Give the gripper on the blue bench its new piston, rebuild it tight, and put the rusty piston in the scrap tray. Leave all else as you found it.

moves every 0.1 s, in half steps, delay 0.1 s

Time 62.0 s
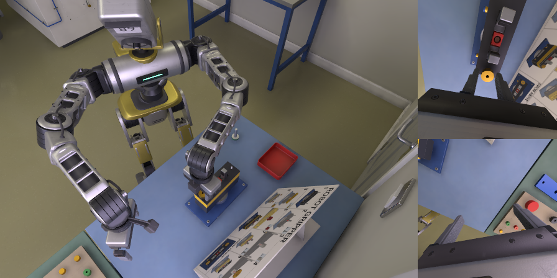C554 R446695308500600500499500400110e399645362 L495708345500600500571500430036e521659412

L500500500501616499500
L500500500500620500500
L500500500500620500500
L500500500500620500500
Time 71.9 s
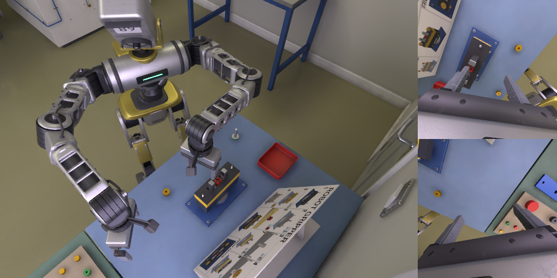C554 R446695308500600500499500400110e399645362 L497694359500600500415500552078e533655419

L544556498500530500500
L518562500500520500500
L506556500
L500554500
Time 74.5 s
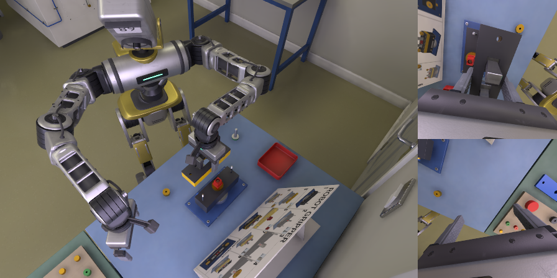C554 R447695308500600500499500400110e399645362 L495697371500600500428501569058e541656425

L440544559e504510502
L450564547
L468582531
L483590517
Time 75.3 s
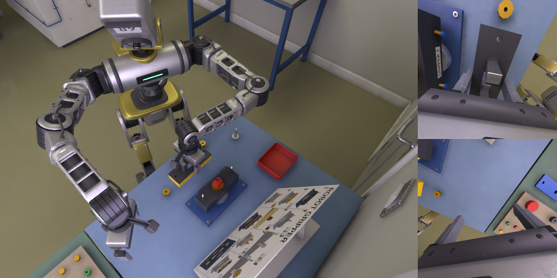C554 R447695308500600500499500400110e399645362 L483732382500600500428500569058e541672424

L500530500
L499516501
L499510501
L500508500
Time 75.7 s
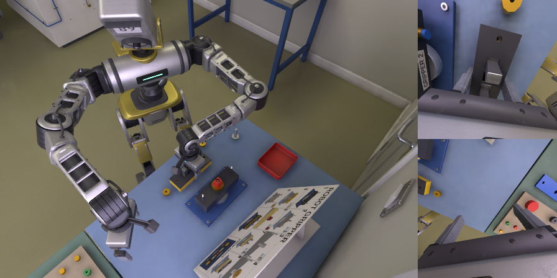C554 R447695308500600500499500400110e399645362 L483738382500600500428500569058e541674424

L500502500
hold
hold
L500494500
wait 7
L500500500500500500516
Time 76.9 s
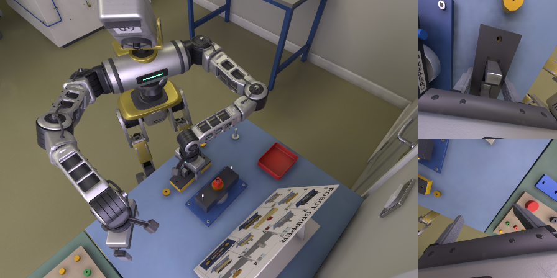C554 R447695308500600500499500400110e398645362 L483739382500600500428500569058e541675424

hold
L501502501
hold
hold
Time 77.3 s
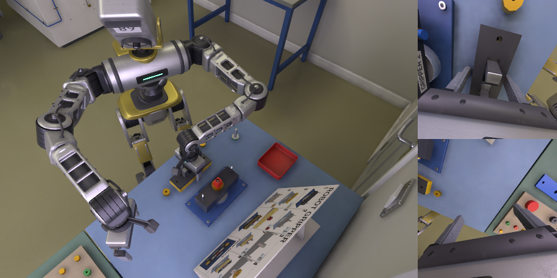C554 R446695308500600500499500400110e398645362 L483739382500600500428500569074e541675424

hold
L499494501
L500472500
L500446500
L500424500
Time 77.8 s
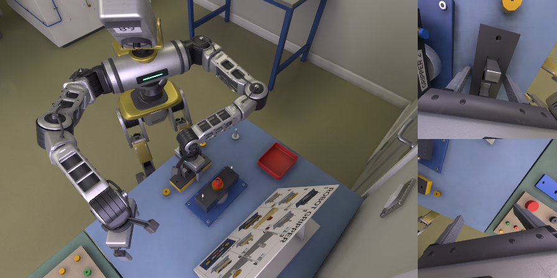C554 R446695308500600500499500400110e399645362 L483737382500600500428500569074e541674424

L501412499500500500482
L506406495
L512406489
L526412475
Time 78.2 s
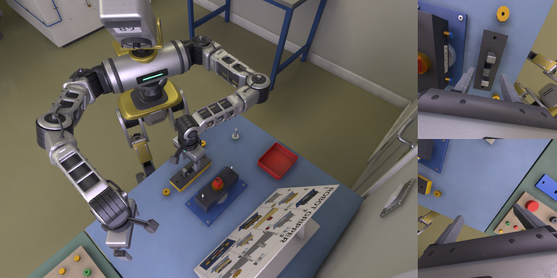C554 R446695308500600500499500400110e399645362 L484718381500600500428500569056e542665424

L541424459
L556446445
L565468437
L572488434
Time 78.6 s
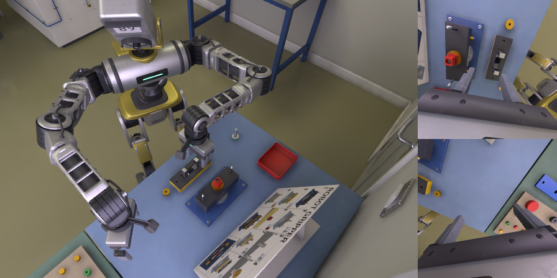C554 R446695308500600500499500400110e398645362 L494701371500600500428500569056e541657425

L569508436
L551538452
L532562469
L514566485
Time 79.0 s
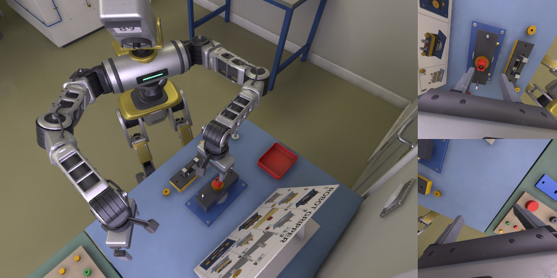C554 R446695308500600500499500400110e398645362 L506705360500600501428499569056e540661423

L504558496
L500550500
L500542500
L500524500
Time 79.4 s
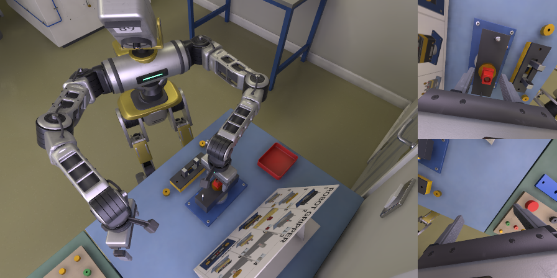C554 R446695308500600500499500400110e398645362 L508716359500600500428500569056e540665423

L500506500500498500477
hold
L500498500500500500500
hold
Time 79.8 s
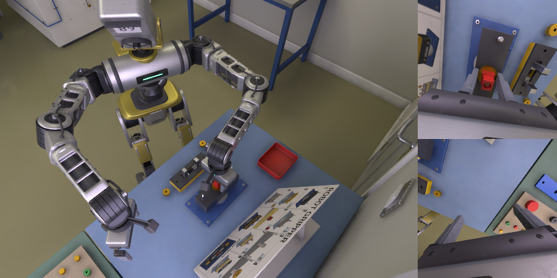C554 R446695308500600500499500400110e398645362 L508719359500600500427500569039e540667423

hold
L500500500500500500493
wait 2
L500484500
L500466500
L497456500
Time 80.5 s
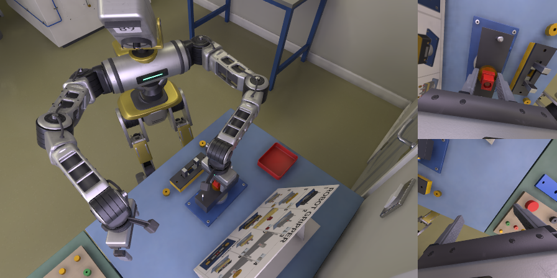C554 R447695308500600500499500400110e399645362 L508718359500600500427500569039e540666423

L499454501
L500452500
L500452503
L500448521
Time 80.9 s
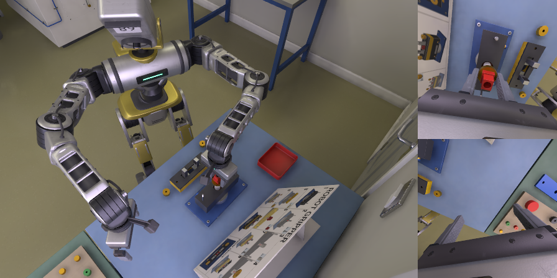C554 R446695308500600500499500400110e399645362 L508709359500600500427500569039e540662423

L501446547
L504462577
L505486600
L504502611e559500570
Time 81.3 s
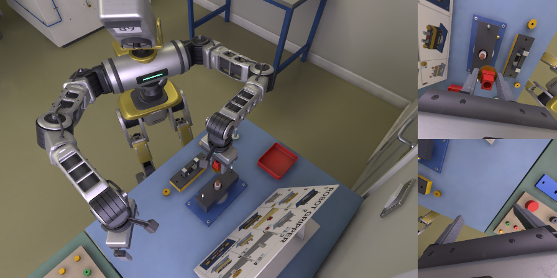C554 R446695308500600500499500400110e399645362 L508699371500600500427501569039e549658432

L503508609e554500573
L502526605
L503546597
L502572575
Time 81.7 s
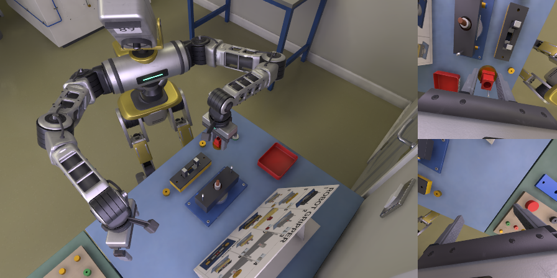C554 R446695308500600500499500400110e399645362 L509701391500600499427501569039e557658444

L502592551
L500604527
L499604511
L500588503
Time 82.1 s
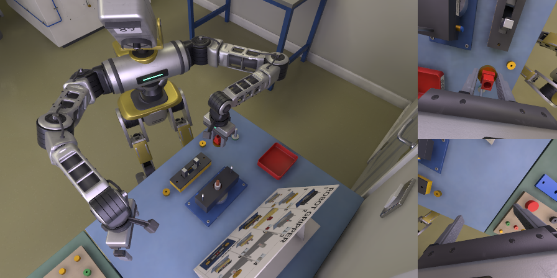C554 R447695308500600500499500400110e399645362 L509720403500600500427500569039e562668452

L500568500
L500544500
L500524500
L500514500
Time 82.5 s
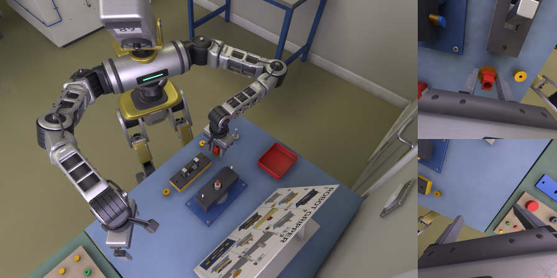C554 R446695308500600500499500400110e399645362 L509736404500600500427500569039e562676453

L500512500
L500508500
hold
hold
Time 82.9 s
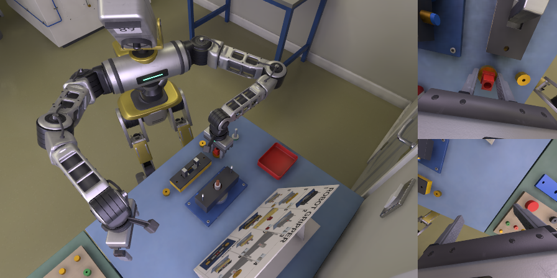C554 R446695308500600500499500400110e399645362 L509738404500600500427500569039e562677453

L500500500500500500515
hold
hold
hold
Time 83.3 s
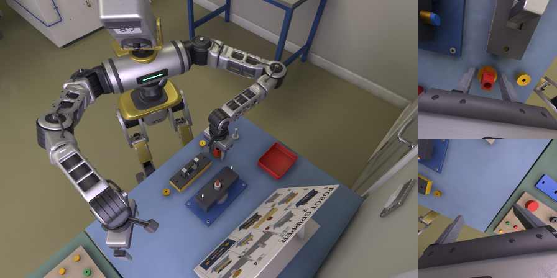C554 R446695308500600500499500400110e399645362 L509738404500600500427500569054e562677452

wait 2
L500476500
L500438500e503462500
Re500496500 L499408499500500500482e503450500
L499398496
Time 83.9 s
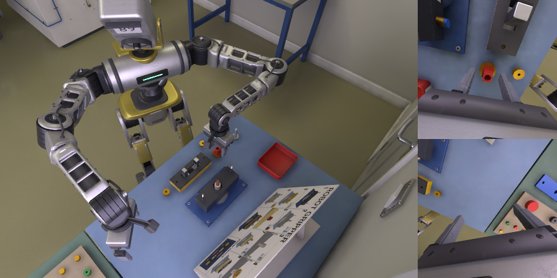C554 R447695308500600500499500400110e399645362 L509729403500600500427500569051e562673453

L500400484
L498404464
L498420440
L498440419
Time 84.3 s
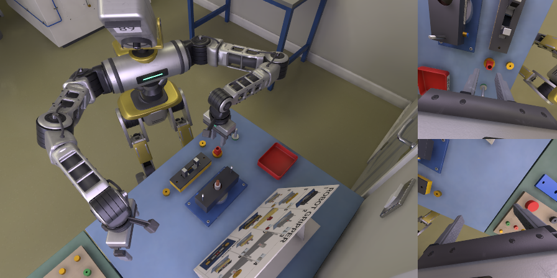C554 R446695308500600500499500400110e399645362 L509708398500600500427500569036e561663450

L497464403
L497484396
L497498394
L495504392
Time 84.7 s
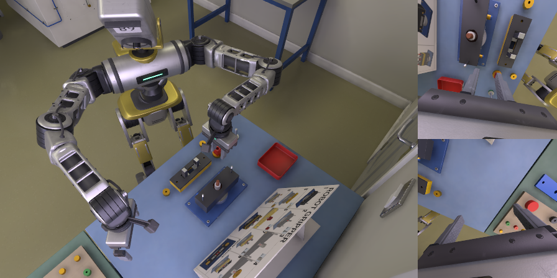C554 R446695308500600500499500400110e399645362 L508701374500600501427499569036e549659432

L497520406
L499548432
L501564459
L503562482
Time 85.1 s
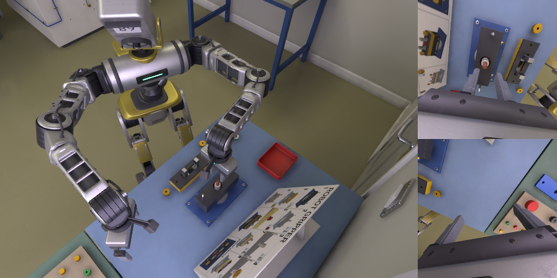C554 R446695308500600500499500400110e399645362 L507707360500600501427499569036e541661424

L502554496
L500548500
L500534500
L501516501
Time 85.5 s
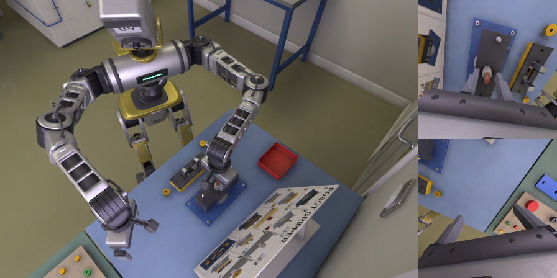C554 R446695308500600500499500400110e399645362 L507718359500600501427499569036e540666423

L501504501499500499478
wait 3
L500500500500500500493
L500500500500500500504
hold
hold
L500472500
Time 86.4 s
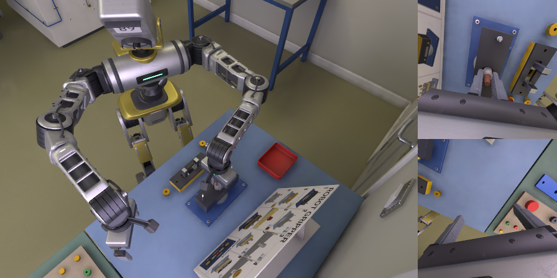C554 R446695308500600500499500400110e399645362 L508719359501600500427500569019e540667423

R499500501499500501500 L499444499
L499428499
L501428504
L508432525
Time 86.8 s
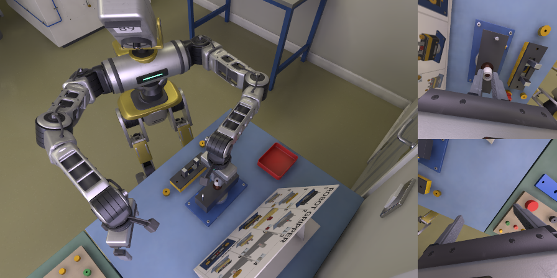C554 R446695308500600500499500400110e398645362 L507710359500600500427500569019e540663423

L515442548
L525464574e553478557
R505500503500500500460 L531488595501500501500e565490573
R522500518500500500460 L533500604e566506581
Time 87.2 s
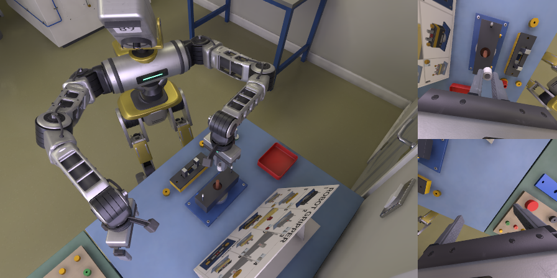C554 R446695308500600500499500400110e398645362 L511697368501600499427501569019e546656430

R545500535500500500460 L533502604
R566500554500500500460 L532502605
R581502567500500500469 L533502607
R588502572 L535502606
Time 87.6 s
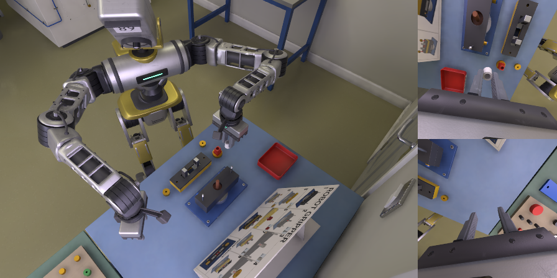C554 R455695315500600500499500400032e401643363 L518697391500600499427501569019e559658448

R588502572 L533506604
R586502571 L531522601
R586502571 L528542592
R588502572 L524566572
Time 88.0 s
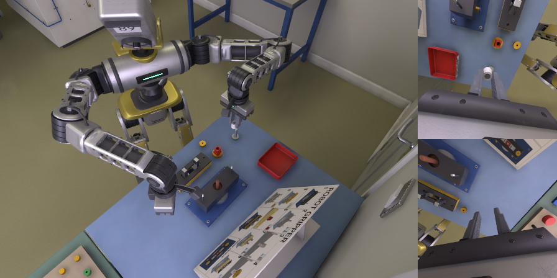C554 R474696331500600499499499400030e410641365 L525699413500600499427501569019e566661470

R586504571 L517584552
R586504571 L510578529
R585506569 L502558511
R580522566 L500530503
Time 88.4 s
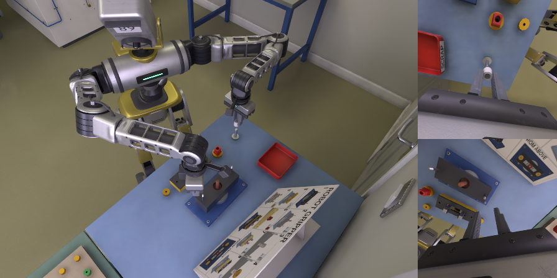C554 R495696348500600500499500400030e429642372 L529716425500600500427500569019e567669486

R569544557 L500510500
R545554535
R520552514e517520507
R504532502
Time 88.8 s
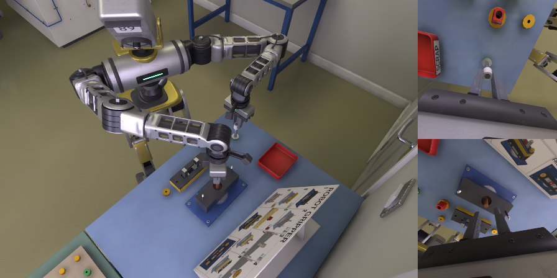C554 R507706358500600500499500400030e438648377 L529719425500600500427500569019e567669486

hold
hold
R500500500
hold
R501504499 L501502499
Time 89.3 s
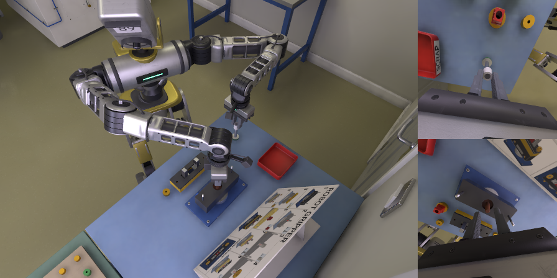C554 R508708359500600500499500400030e438648376 L529719425500600500427500569019e567669486

R501510499 L503508497
R500522497 L501516499
R500534500 L500524500
R500534500 L500526500
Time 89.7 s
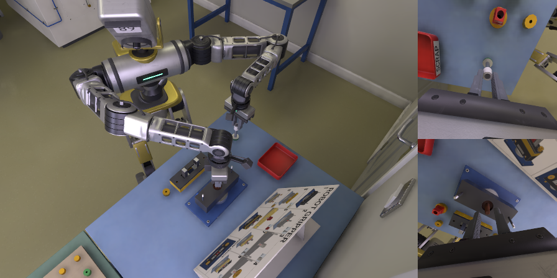C554 R508711358500600500499500400030e438650376 L529721425500600500427500569019e567670486

R500526500 L500528500
R500512500 L500526500
R500504500500500500476 L500526500e501498501
L500528500
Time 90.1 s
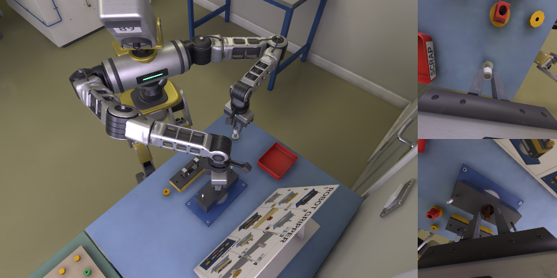C554 R508716358500600500499500400030e438652376 L529727425500600500427500569019e567671486

L500526500
L500522500
L500516500
L500510500
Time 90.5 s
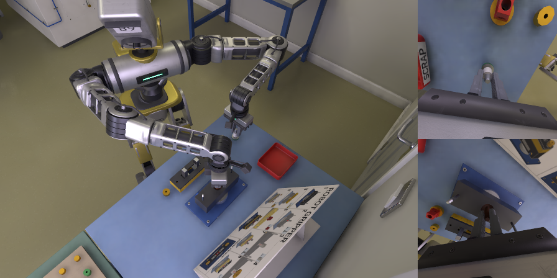C554 R508716358500600500499500400011e438652376 L529732425500600500427500569019e567672486

hold
hold
hold
R500488500 L500498500500500500510
R500476500 L500498500500500500509
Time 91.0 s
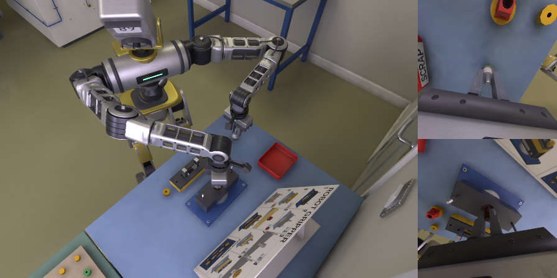C554 R508716358500600500499500400011e438652376 L529733425500600500427500569019e567672486

R500468500
R500468500 L500498500
R500468500 L500488500
R500470500 L499478499
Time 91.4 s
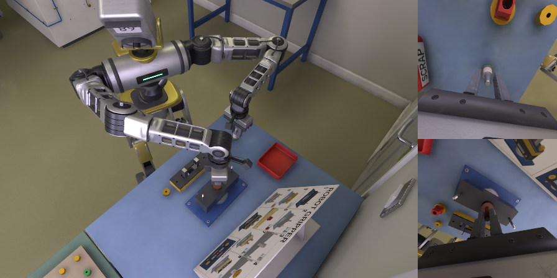C554 R508710358500600500499500400011e438650376 L529733425500600500427500569028e567672486

R500470500 L497484500
R500474500 L499494501500500500478
R500484500
L501500499
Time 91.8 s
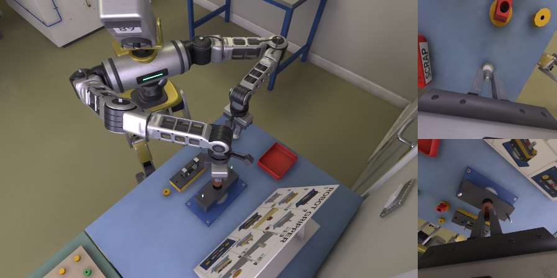C554 R508704358500600500499500400011e438647377 L529730425500600500427500569011e567671486

R500498500
hold
hold
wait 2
R497476497 L500462500
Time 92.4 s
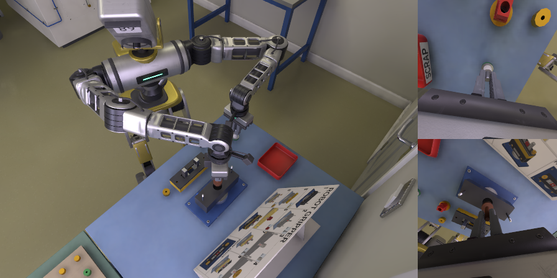C554 R508704358500600500499500400011e438647377 L529730425500600500427500569011e567671486

R491452492 L500422500
R469440477 L499396499
R447446458 L498392494
R431466443 L491394478
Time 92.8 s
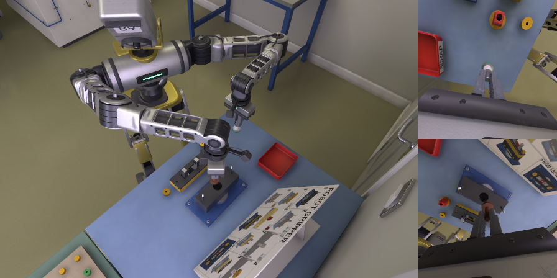C554 R502693353500600500499499400011e433642376 L529710424500600500427500569011e567666484

R423488437 L486400459e498462438
R419498435 L479420433e491458414
R419500435e436492473 L473444412e482462398
R420498437 L468472400
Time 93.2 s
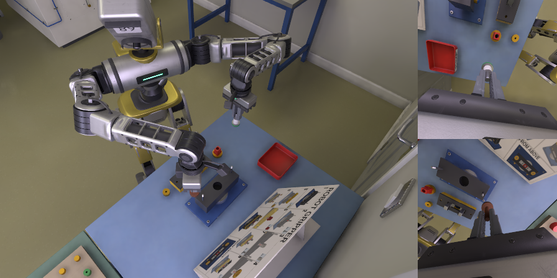C554 R487691341500600500499500400011e422640370 L525694414500600500427500569011e566660473

R420498437 L465490394
R419500435 L466498392e459470408
R419500435 L464500390e452470412
R419498435 L467500390e447480416
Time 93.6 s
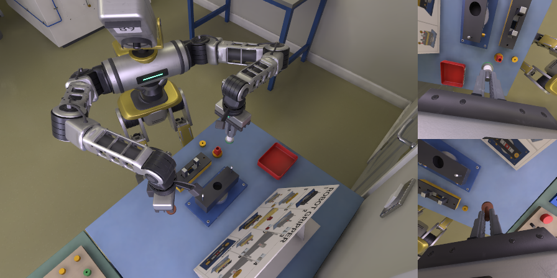C554 R469691327500600500499500400011e409640365 L518691391500600501427499569011e559654450

R422498436 L467504390
R423500437 L467506390
R426502440 L468516397
R445514455 L476542425
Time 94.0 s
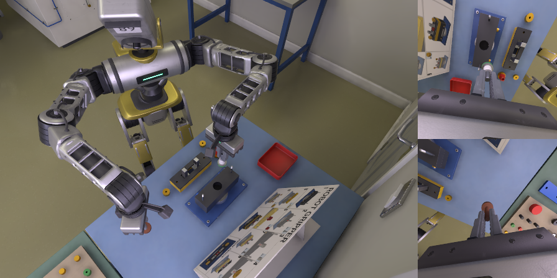C554 R452691313500600500499500400011e401642363 L510692367500600501427499569011e546651431

R470524475 L487566452
R489518491 L497562479
L500544494
L501532501
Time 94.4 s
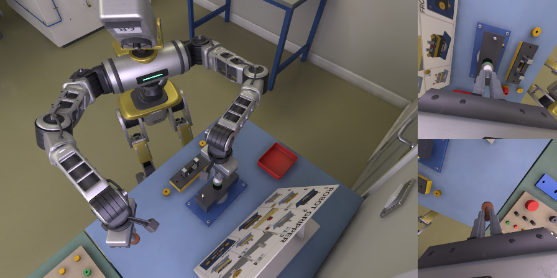C554 R446695308500600500499500400011e398645362 L508703358500600500427500569011e539656423

L501528501
L500516500
L500504500
hold
